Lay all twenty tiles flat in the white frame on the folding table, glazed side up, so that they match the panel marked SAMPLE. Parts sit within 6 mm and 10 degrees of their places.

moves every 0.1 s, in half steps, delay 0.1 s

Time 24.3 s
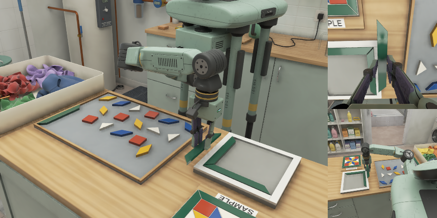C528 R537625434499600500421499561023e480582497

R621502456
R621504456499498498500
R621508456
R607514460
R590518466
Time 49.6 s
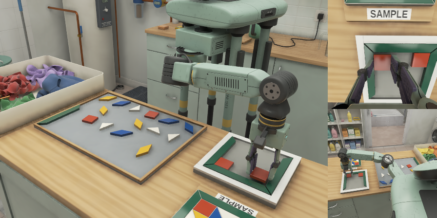C528 R569632412500600500420500560043e512586481

R500506500
R500506500
R501506497
R502506495
R502504495
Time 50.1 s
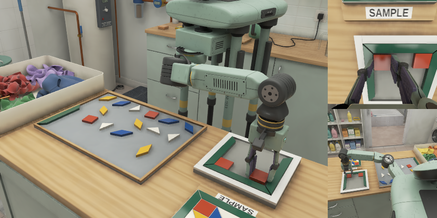C528 R569633412501600500420501560043e511587481

hold
R500500500500500500510
R500500500500500500506
hold
hold
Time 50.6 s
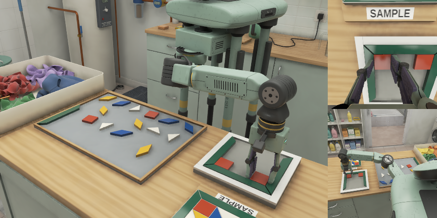C528 R569634412501600500420500560048e512587480

hold
hold
R500490500
R497478504
R487476518
R470480535500502500491
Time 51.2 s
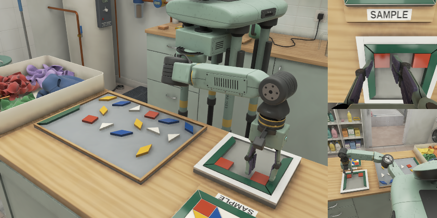C528 R568631412501600500420500560049e512586481

R452482553
R437484571500502500500
R426488586501504502500e398486555
R418490596503504501500e394490566
R416494597502504499500e400488577
